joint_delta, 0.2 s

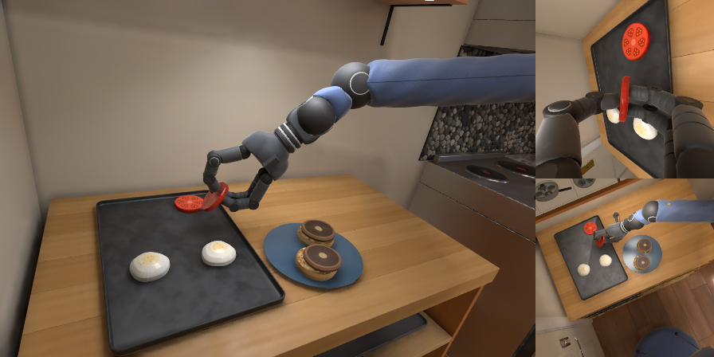R joints 68 56 -84 103 -36 -4 -108, 846 -199 966, 41 57 -71, -41 -58 -70, 8, tips 0 -18 159, 15 13 160, -15 12 160. Torso joints 828. Base. Camera 403 183 1282, 58 -71 -41, -72 -67 14

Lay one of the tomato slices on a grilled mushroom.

R480557506556517478514497t500501500i500499500m500499499 B500500500
